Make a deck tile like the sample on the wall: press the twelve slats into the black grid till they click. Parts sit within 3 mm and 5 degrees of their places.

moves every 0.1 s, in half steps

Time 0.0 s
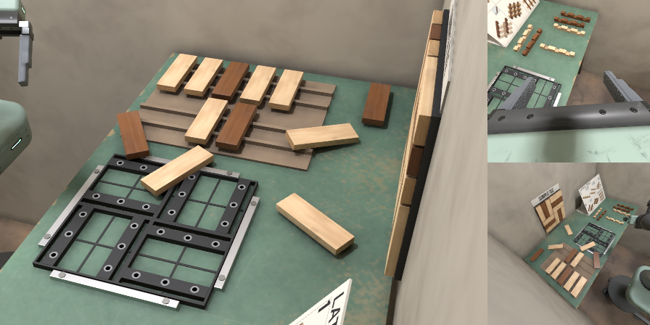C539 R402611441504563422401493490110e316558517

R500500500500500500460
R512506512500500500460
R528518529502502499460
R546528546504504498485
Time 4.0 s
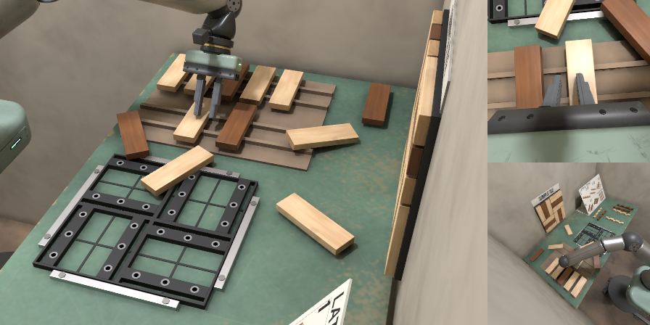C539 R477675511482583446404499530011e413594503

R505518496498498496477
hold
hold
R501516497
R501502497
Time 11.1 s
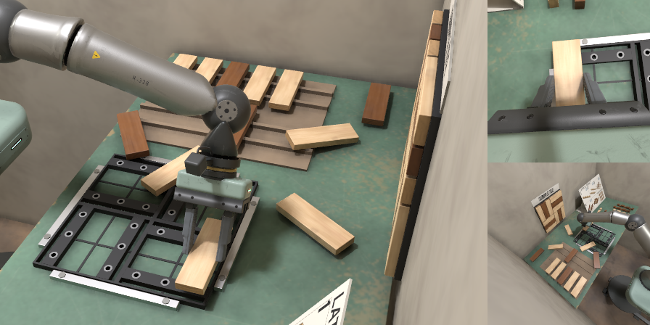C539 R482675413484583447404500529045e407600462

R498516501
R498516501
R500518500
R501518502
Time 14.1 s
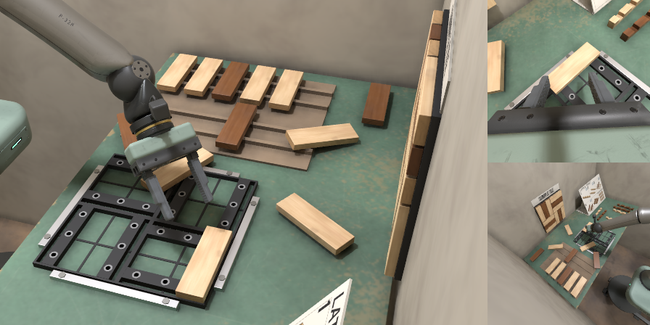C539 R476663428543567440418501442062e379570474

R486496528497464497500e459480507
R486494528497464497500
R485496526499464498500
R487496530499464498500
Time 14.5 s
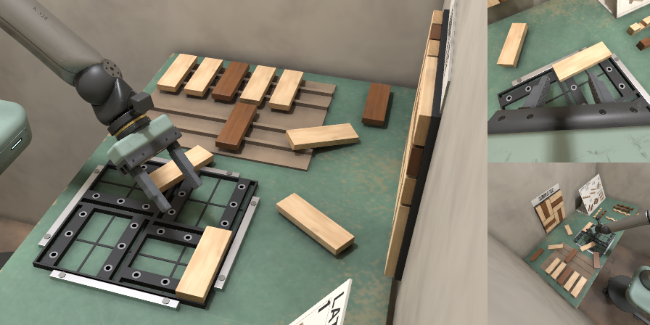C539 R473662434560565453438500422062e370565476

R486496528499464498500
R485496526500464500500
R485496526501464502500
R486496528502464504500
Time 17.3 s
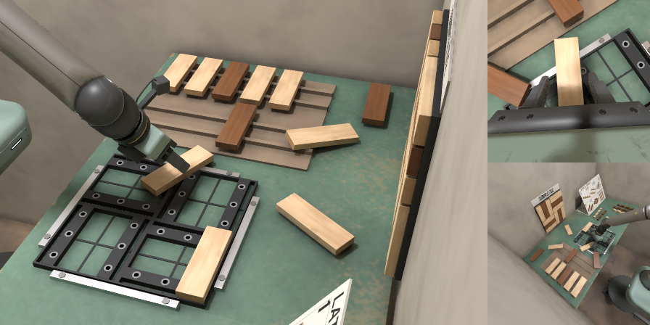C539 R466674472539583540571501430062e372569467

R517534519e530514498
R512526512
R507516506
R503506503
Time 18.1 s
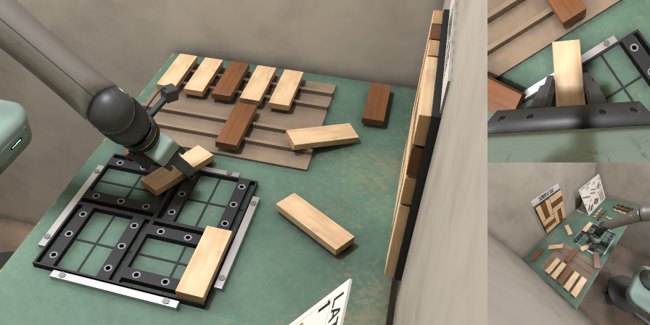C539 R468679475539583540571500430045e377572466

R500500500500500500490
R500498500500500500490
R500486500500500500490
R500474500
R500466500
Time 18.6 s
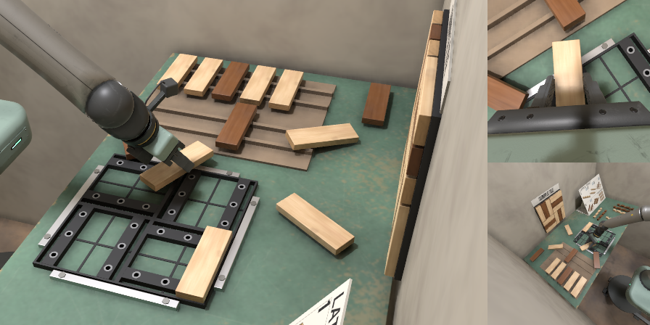C539 R468675475539583540571500430045e376571467

R500462500
R500458500
R500458500
R501474502
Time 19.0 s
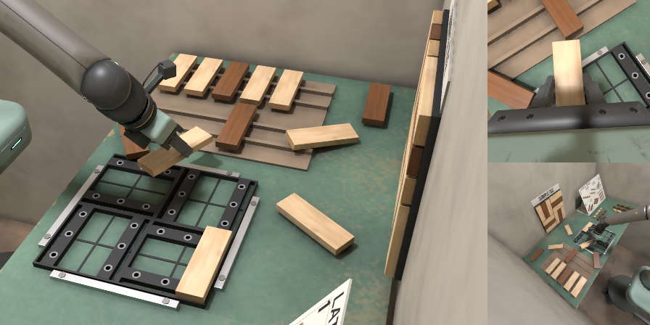C539 R468666475539583540571500430045e372568471

hold
hold
hold
R485500474500512500500
R470502450500526500500
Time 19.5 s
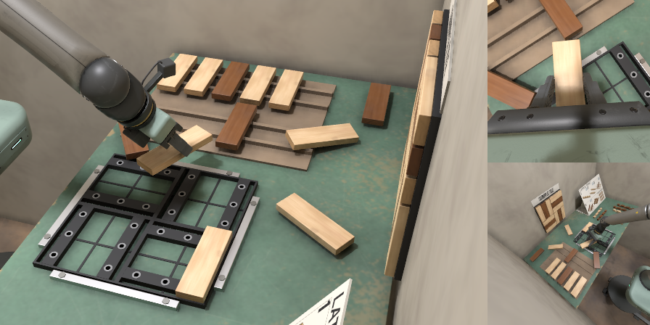C539 R467666473540583538569500427045e371567472

R463500438500532500500
R461500434500534500500
R460500432500536500500
R461502434500536500500
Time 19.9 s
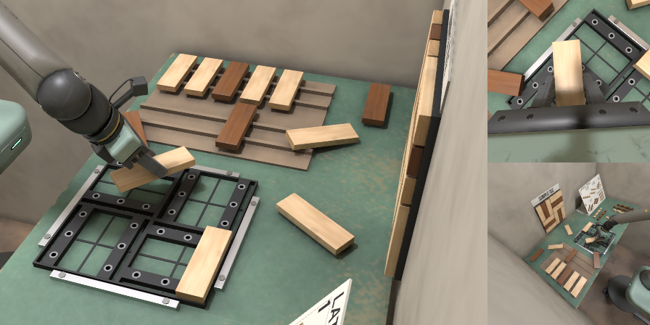C539 R458666458549583527548500412045e364564474

R462502436498534501500
R460500432498534501500
R461500434500534500500
R460502432500536500500
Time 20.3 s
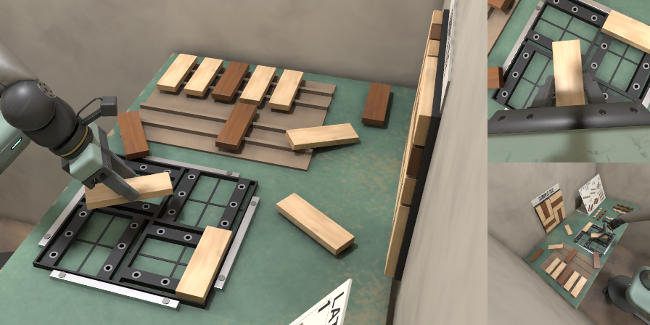C539 R450666444554583513523500403045e359562476

R458502433500536500500
R459500435500534500500
R458500433500534500500
R462502436500534500500
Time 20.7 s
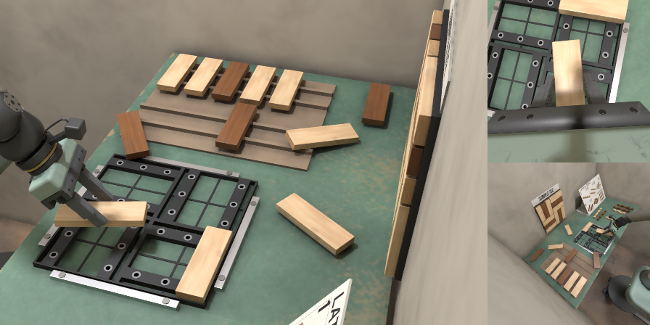C539 R441667429556583498496500400045e355560477

R462510436498534501500
R465518443498532501500e492504486
R476526465500524500500
R488532483500514500500
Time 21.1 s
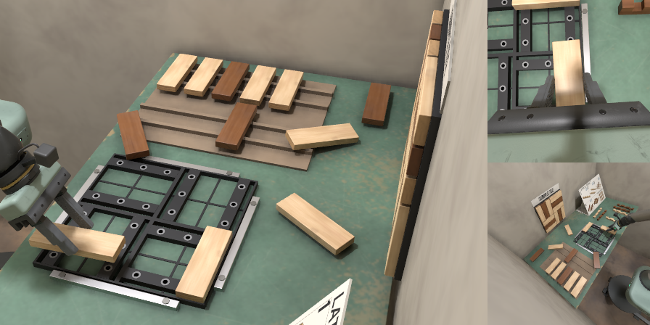C539 R433670417554583485473500404045e354561474

R498522494500506500500
hold
hold
hold
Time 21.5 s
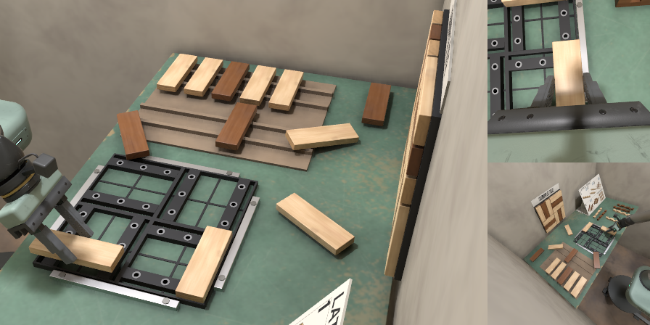C539 R433673417554583484471500404045e355562472

R503506501
R503512503
R501514502
R500516500
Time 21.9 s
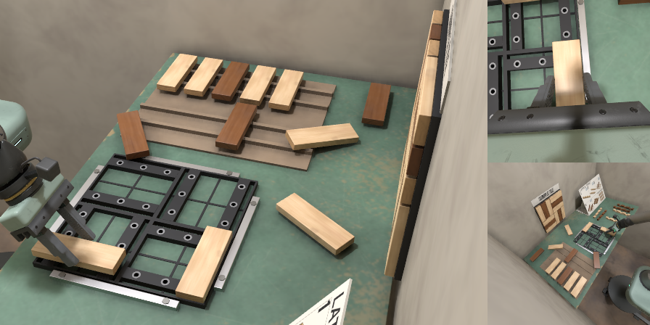C539 R433676417554583484471500404045e355563470

R500518500
R500518500
R500516500
R500514500
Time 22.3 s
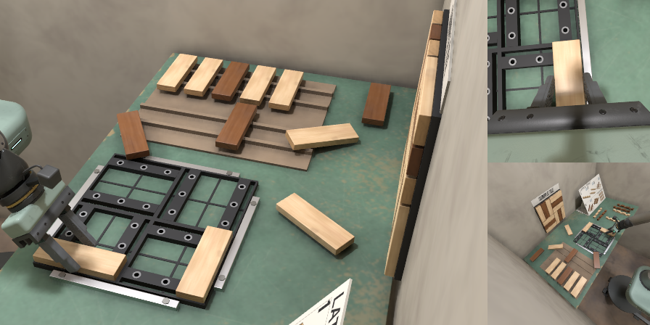C539 R433679417554583484471500404045e355564467

R501512502
hold
hold
R500508500
R501504502501500502515
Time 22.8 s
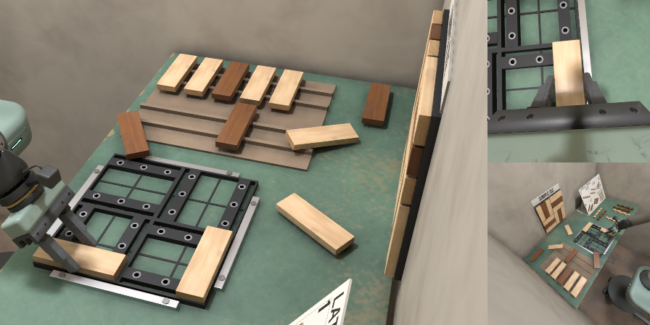C539 R433679417554582484471500404045e355564467

R501502502501500502512
hold
hold
R500494500
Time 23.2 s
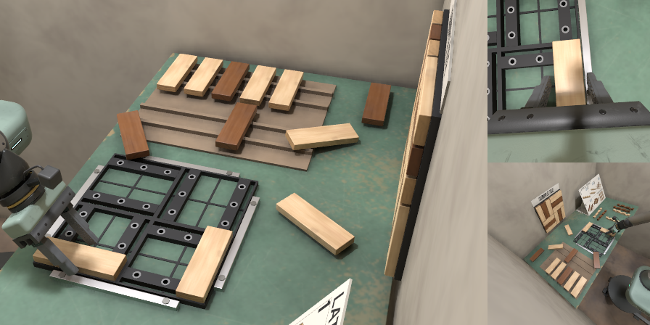C539 R433679417553583484471500404057e356564467

R497470503498496501500
R495444513498490501500
R500436541500480500500
R507446573500470500500
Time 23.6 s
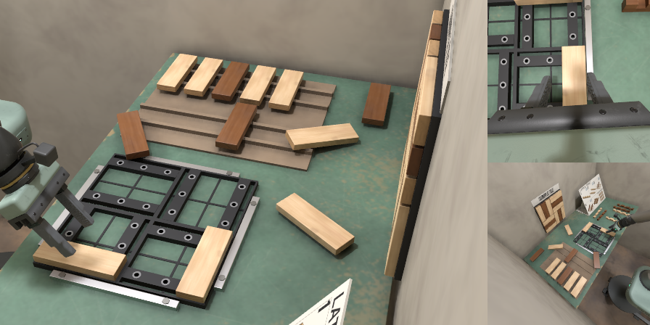C539 R433669421555583488479500402057e353560476

R515466596500466500500
R520484607500466500500
R523494610500464500500
R521494611500464500500
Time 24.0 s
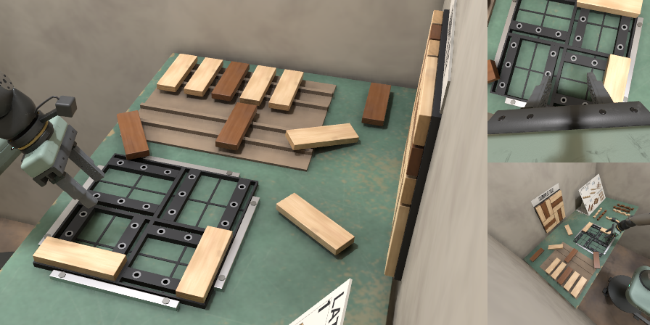C539 R437664444556583502505499400057e350557486

R520494609502466499500
R521494611502466499500
R520494609500464500500
R520494609500464500500
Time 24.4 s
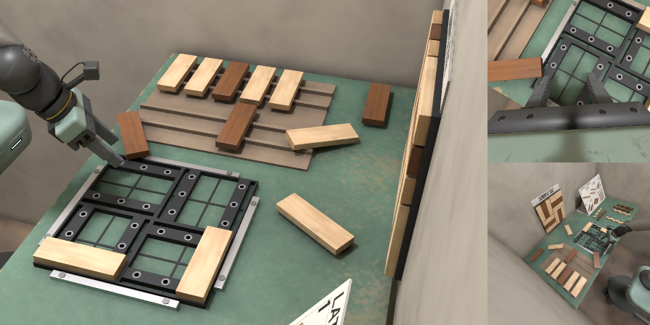C539 R441662468554583517532499405057e349557492

R520494609500464500500
R520494609500466500500
R520494609500466500500
R519494610500464500500
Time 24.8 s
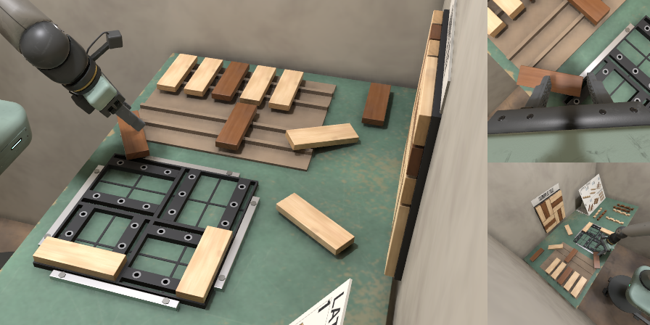C539 R446661493547583530556498417057e350556495

R520494607502464499500
R520494607502466499500
R520492607500466500500
R519494610500466500500e536508487
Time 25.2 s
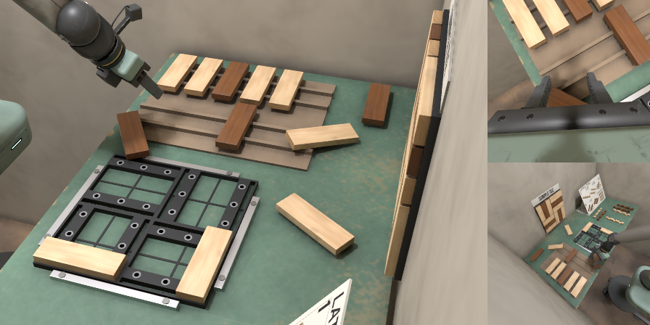C539 R450660517537583541576498435057e355557494

R520494607500466500500e545512483
R519496605502466499500
R518506603502466499500
R518516592500470500500
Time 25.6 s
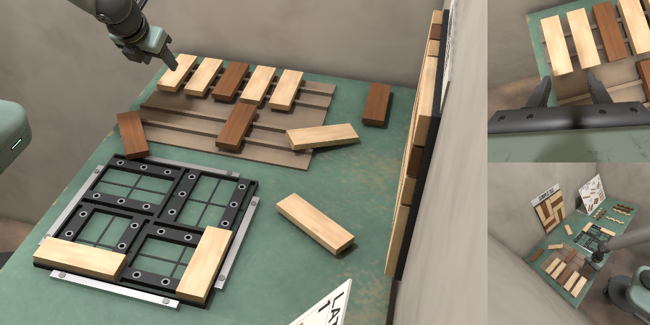C539 R454660540525583550590498457057e367561491

R516524578500474500500e561524506
R512526558502480499500e550520516
R506518530502488499500e527510512
Re509502505
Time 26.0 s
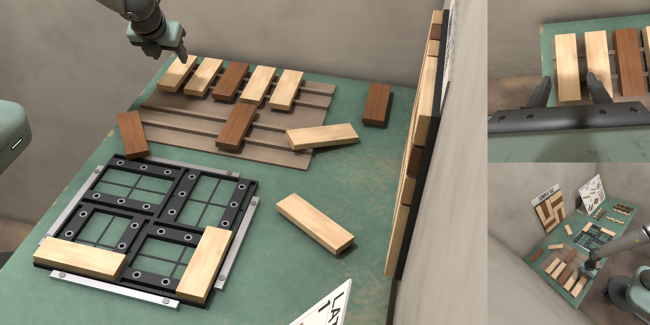C539 R457665553517583553596499471057e377565494

R500500500
hold
R502504504500500500505
R503520518e516508513
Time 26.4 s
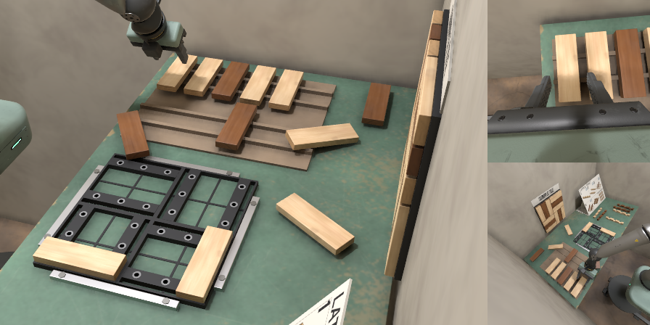C539 R457665553517583554596498471058e378565494

R508540534499500503500e533516521
R509546537e538520523
R509542531501502502500e534518523
R506532524
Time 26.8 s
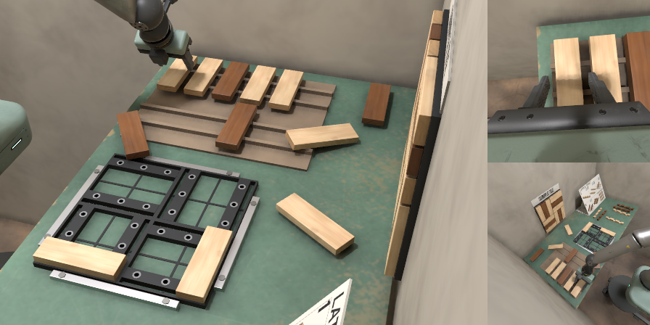C539 R459674561516583553596500471062e385569499

R504522515
R503514507
R502506504
hold
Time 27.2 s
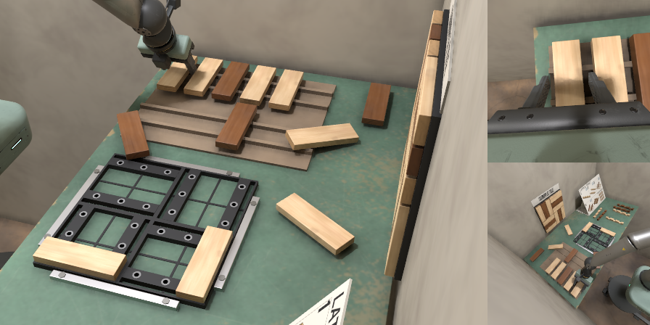C539 R460677563516583553596500471062e388571500

R500500500500500500460
R500500500500500500460
R500500500500500500460
R500500500500500500490
R500498500500500500490
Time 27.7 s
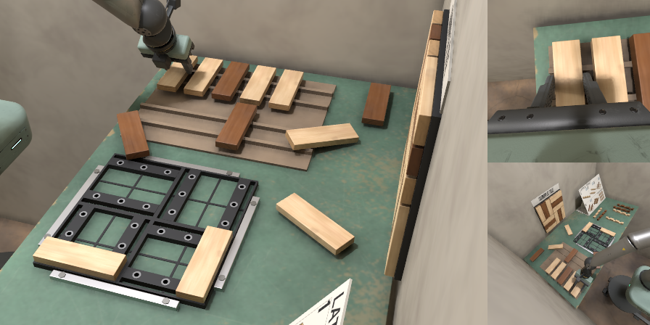C539 R460677563516583553596500471045e388571500

R500484500500500500490
R500468500
R500450500
R500442500
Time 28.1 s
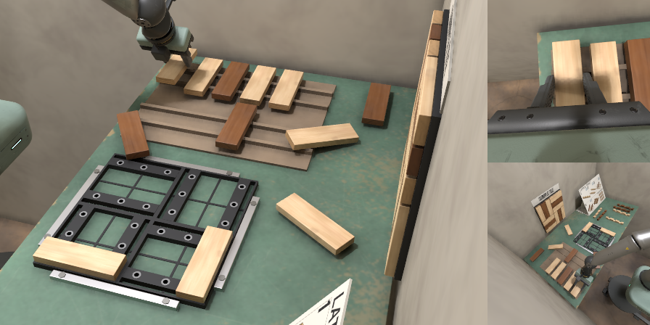C539 R460671563516583553596500471045e384568501

R497462499
R498488501
hold
hold
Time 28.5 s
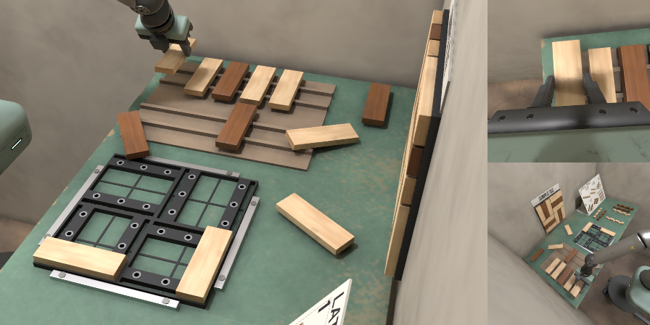C539 R459666563516583553596500471045e381566501

R501500467
R501500432
R499500407
R500502398
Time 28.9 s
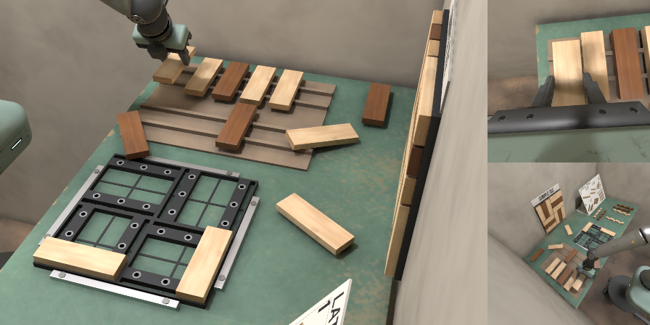C539 R460666550516583553596500471045e379565497

R499500392
R499500392
R500502393
R499502392
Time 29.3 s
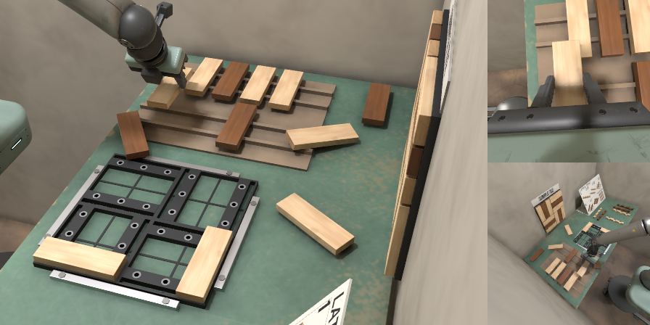C539 R459666526516583553596500471045e376565489

R499500392
R500500393
R500502393
R501502391
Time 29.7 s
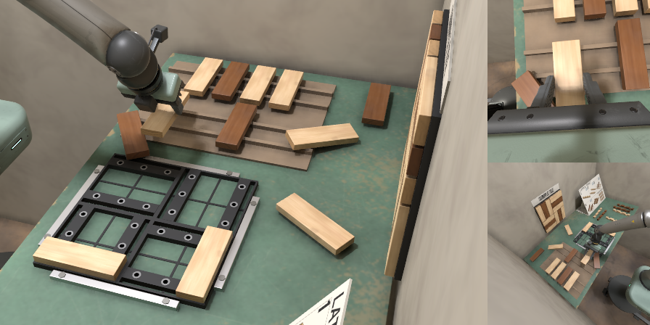C539 R459666502516583553596500471045e376566482

R499502392e505514455
R500500393
R501500391
R501500391
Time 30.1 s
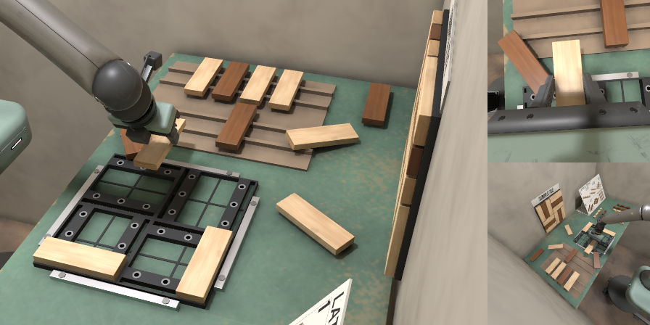C539 R459666478516583553596500471045e378570473

R500502393
R500502393
R500502393
R499500392
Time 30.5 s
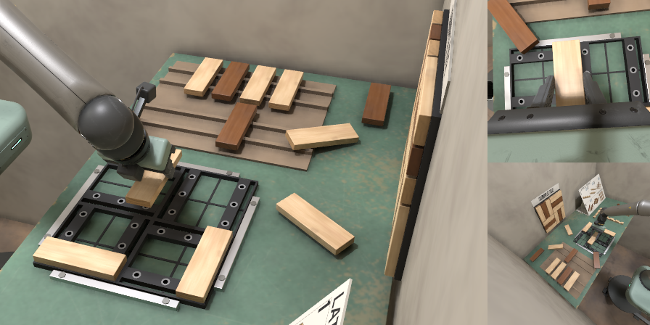C539 R459667454516583554596500471045e380576463

R499500392e522536460
R501502395e530540468
R501508406e531544470
R500516419e529542472
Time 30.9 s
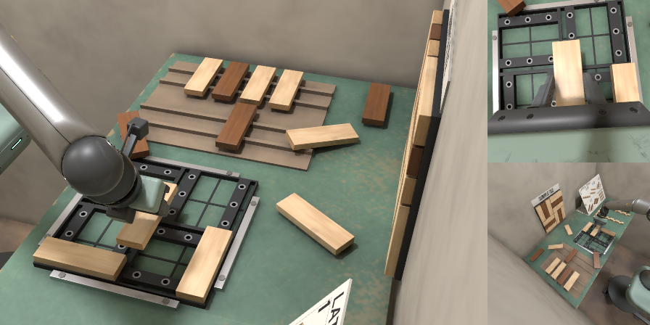C539 R459667431516583554596500471045e386585454

R500528450e526534485
R502534480e518522492
R501522493
hold
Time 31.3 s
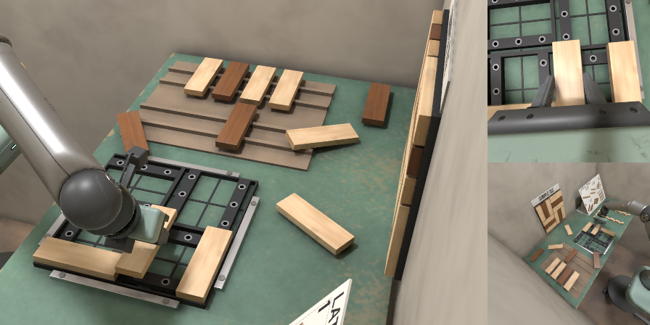C539 R459673424516583554596500471045e390590452

R498500501
hold
R500500500
R501506502
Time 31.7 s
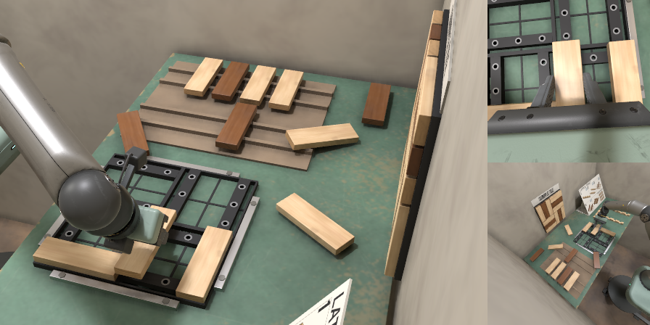C539 R459673424516583553596500471045e390590452

R501512502
R501516502502500499500
R500516500
R500518500
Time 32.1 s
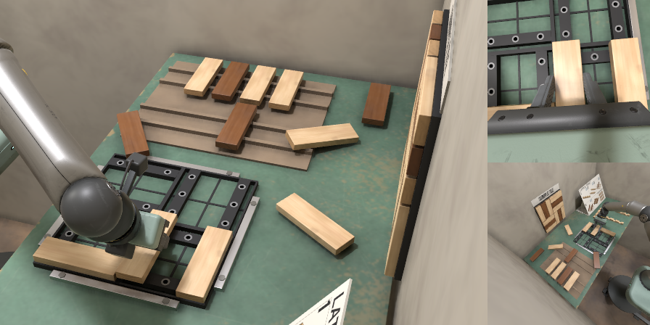C539 R459676424516583554596500471045e391591451

R500518500
R500516500
R500514500
hold
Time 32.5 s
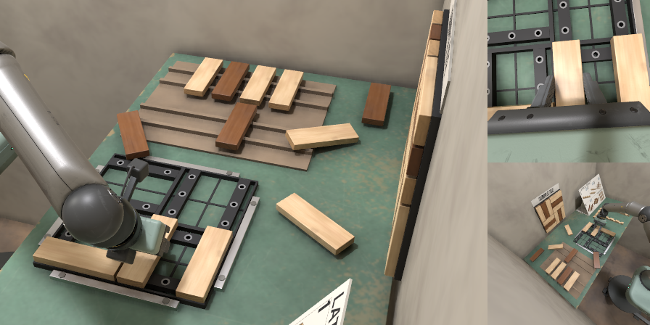C539 R459679424517583554596500471045e391592450

hold
R498508501
R498504501500500500514
R500502500500500500512
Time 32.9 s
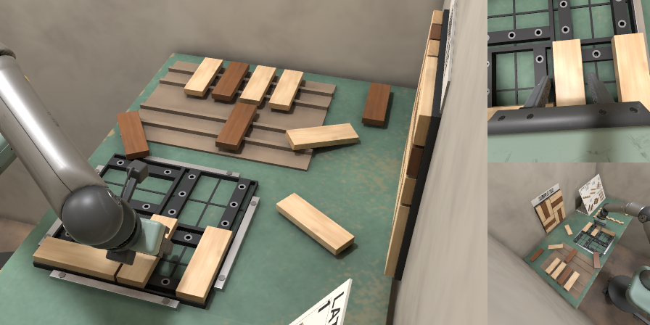C539 R459679424516582554596500471057e391592450

hold
R501498502
R500494500500500500496
R499468498
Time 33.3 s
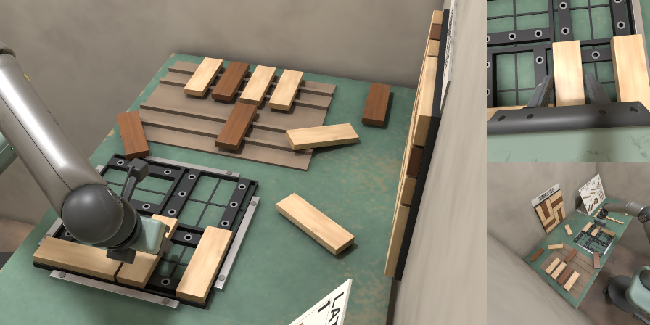C539 R459678424516582554596500471053e391592450

R497442503
R502436536
R506446571
R509466596
